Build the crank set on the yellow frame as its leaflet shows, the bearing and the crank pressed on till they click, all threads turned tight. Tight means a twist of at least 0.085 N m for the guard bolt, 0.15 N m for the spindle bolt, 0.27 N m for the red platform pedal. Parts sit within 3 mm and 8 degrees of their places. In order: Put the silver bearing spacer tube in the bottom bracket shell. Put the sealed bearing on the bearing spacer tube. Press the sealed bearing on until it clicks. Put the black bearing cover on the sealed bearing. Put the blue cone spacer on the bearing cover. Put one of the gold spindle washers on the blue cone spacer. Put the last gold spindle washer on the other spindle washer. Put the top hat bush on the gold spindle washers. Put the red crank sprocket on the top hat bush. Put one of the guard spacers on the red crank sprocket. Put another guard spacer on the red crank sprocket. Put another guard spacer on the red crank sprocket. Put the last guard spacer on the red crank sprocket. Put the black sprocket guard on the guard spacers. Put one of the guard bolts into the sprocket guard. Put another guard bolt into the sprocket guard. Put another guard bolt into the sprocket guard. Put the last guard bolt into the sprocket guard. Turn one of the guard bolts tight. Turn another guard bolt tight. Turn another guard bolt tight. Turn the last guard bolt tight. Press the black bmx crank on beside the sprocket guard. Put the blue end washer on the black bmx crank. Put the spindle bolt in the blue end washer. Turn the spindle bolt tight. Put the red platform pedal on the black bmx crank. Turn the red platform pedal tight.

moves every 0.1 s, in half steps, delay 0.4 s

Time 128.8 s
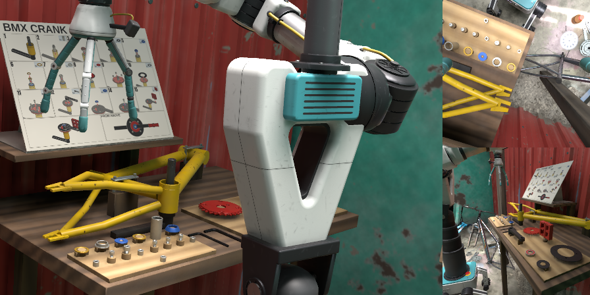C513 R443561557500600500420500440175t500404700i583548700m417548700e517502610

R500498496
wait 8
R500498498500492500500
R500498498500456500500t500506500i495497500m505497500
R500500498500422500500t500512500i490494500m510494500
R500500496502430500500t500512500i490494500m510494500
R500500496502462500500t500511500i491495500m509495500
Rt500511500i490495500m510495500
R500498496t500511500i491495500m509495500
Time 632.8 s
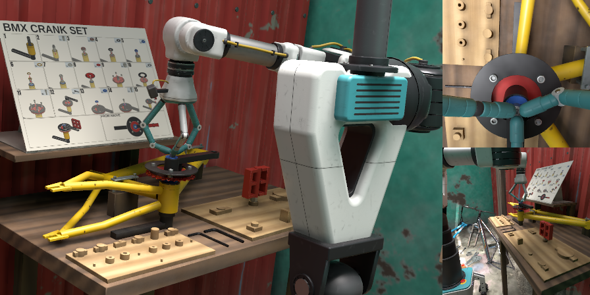C513 R481596621500600500472500596005t500493666i508506666m492505667e570535639

Rt500512495i471490477m525484475
hold
hold
Rt500509497i478491484m520487482
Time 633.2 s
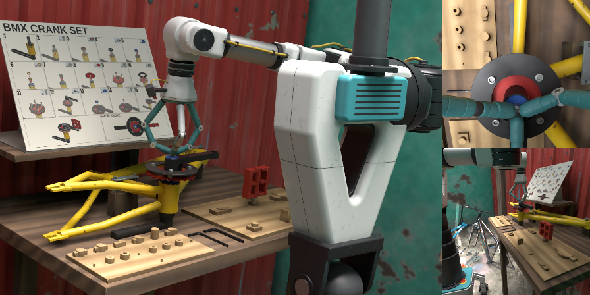C513 R481596621500600499474501596005t500493666i508506666m492505667e570535639

Rt500503499i491497496m508495495
Rt500499500i500500501m500500501
Rt500499500i501501500m499501500
Rt500498500i502501500m498501500
Rt500497500i503502500m497502500
Rt500496500
Ri501501500m498501500
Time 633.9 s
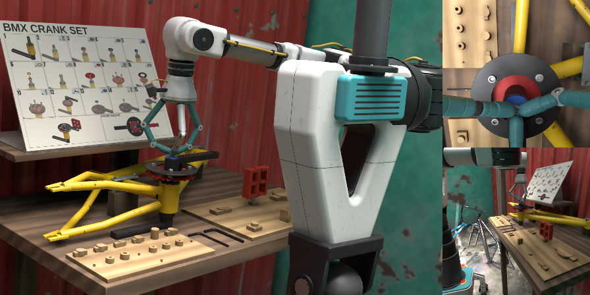C513 R481596621500600499473501596005t500492666i508506667m492505667e570535639

hold
Rt500499501i501500500
Rm499500500
R500494496t500499501
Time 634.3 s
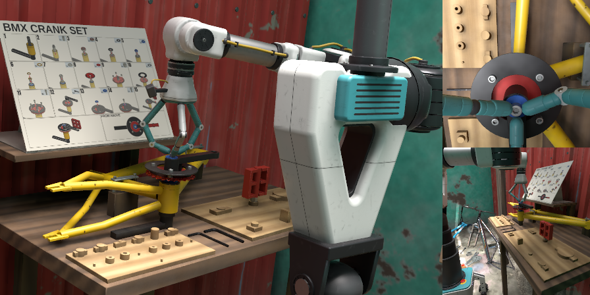C513 R481596621500600499474501596014t500487666i512508667m489507667e570535639

R500490496i501499501
R500484496
R500478496
R500466498
R504458498500496500500
R512454497500476500500
R520456497500454500500
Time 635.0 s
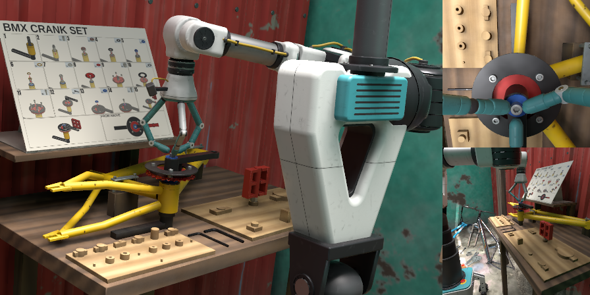C513 R481594621500600499474501596015t500486667i513507668m488507667e570534639

R528462498502428500500e526484505
R532466498502412500500e536462504
R530472498502402500500e536466504
R526476499500402500500e528478502
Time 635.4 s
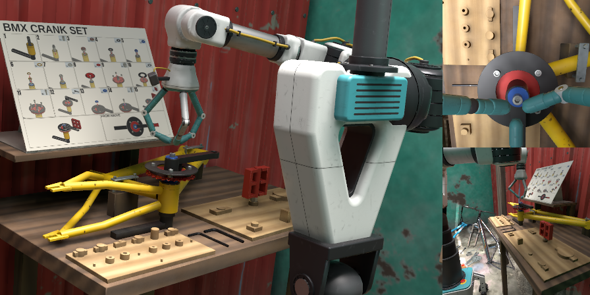C513 R482588621500600499469501595015t500486667i513507668m488507667e570532639

R518486497500412498500
R510488497500428498500
R506494496500454498500
hold
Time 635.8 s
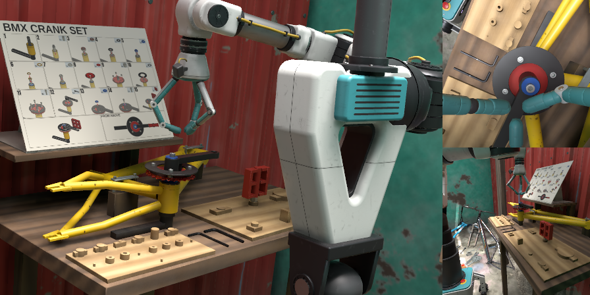C513 R488582621499600501422499562015t500486667i513507668m488507667e577525640

R500498498
hold
hold
Rt500499501m499500501
